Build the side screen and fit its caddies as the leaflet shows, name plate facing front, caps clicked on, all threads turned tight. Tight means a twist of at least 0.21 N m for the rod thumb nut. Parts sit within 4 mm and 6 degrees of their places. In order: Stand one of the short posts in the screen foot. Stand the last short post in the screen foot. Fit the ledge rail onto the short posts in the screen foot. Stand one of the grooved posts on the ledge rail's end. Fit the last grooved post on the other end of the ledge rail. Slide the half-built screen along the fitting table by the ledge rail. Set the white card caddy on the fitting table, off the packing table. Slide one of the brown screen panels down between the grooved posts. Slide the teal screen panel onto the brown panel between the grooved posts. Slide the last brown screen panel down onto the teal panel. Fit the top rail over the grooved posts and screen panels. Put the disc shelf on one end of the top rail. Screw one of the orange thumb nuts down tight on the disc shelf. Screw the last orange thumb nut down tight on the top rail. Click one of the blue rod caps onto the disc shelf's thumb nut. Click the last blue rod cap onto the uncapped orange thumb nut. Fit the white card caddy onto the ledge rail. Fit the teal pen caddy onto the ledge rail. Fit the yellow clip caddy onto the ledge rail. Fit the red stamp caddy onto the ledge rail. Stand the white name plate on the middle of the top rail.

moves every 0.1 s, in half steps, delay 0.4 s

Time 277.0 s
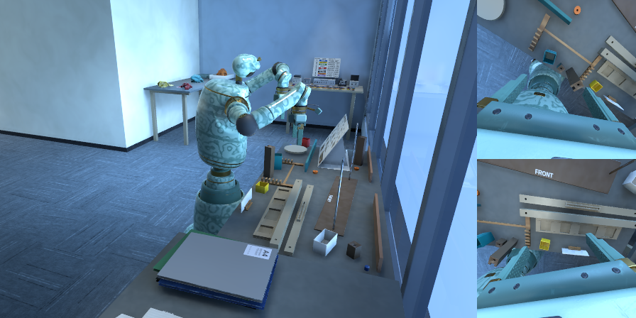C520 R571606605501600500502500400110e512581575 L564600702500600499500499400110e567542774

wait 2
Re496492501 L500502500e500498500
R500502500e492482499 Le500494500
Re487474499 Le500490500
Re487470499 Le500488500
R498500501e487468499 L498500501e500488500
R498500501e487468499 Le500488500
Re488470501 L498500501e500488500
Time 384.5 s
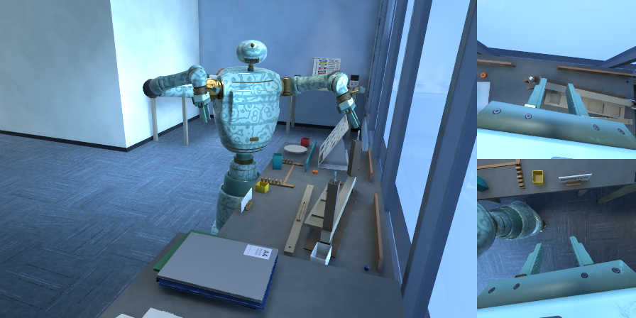C520 R465591630519598496482500402052e393559665 L642590615547585477455500411038e637547698

B522474508
L500500500 B523472509
B524470510
B526469510
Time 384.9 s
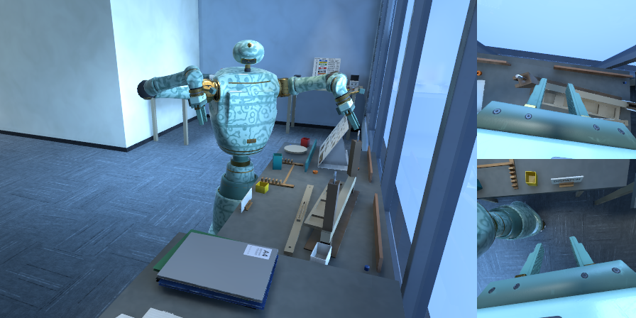C520 R462591619519598497484500401052e390559653 L639590608548585478457500410038e632547691

B527468510
B528466511
B529465511
B529465511
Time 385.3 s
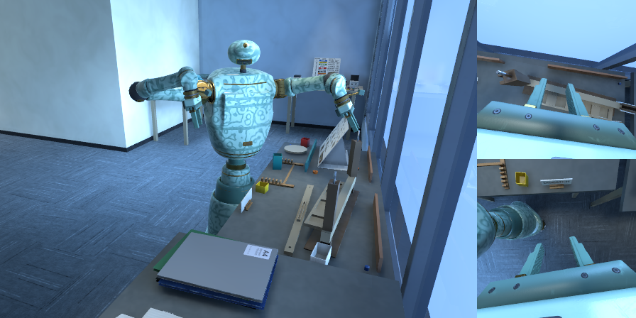C520 R457591602519598497487500401052e384559631 L635590596548585479460500409038e625547678

B530464511
B531463512
B531463512
B530464512
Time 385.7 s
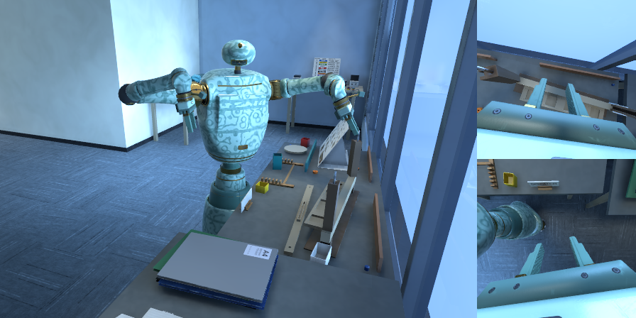C520 R454591585520598498490500401052e380559616 L631590585549585480462500407038e620547668

B530464512
B530463512
B530464511
B530465511
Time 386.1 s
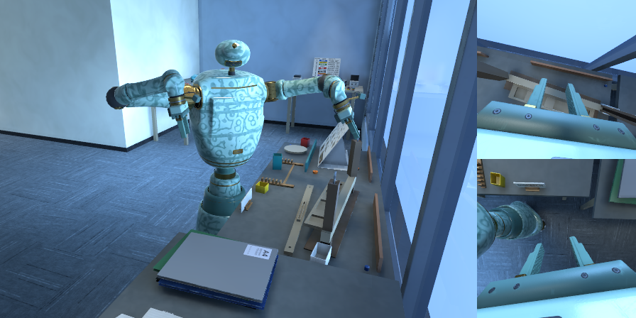C520 R449591563520598499494500400052e374559588 L627590569550585482466501406038e611547650

B529465511
B528466511
B527468510
B526469510
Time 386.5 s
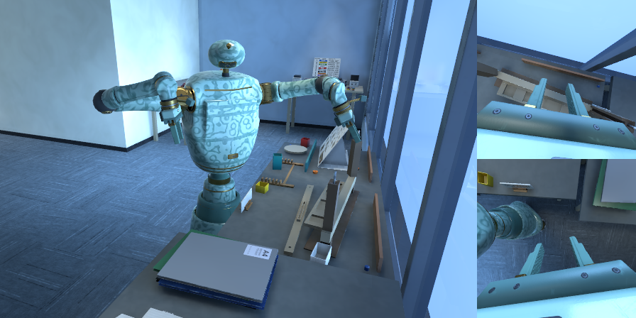C520 R446591543520598499497500400052e370559566 L623590556550585484469501405038e605547636

B524470510
B523472509
B522474508
B520476507
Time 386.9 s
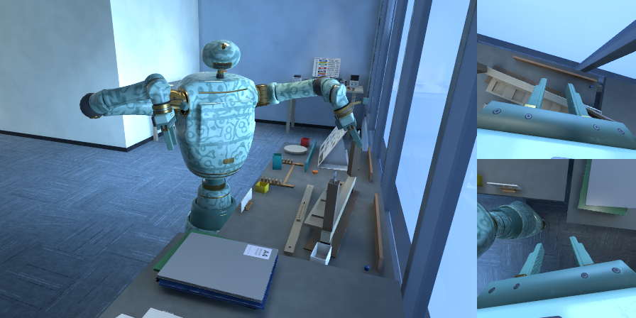C520 R444591525520598500500500400052e367559545 L620590543551585486472501404038e600547623

B518478507
B516480507
B515482506
B513485505
